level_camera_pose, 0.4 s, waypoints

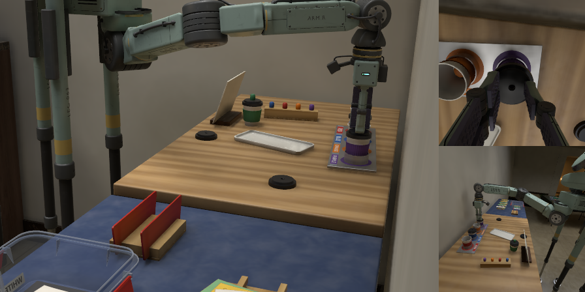R 333 343 1286, 0 100 0, -21 0 -98, 30. Base. Camera 445, 1 30 95, 100 -3 0
R583586572500600500479500402030 B500500500

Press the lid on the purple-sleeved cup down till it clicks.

R583588572
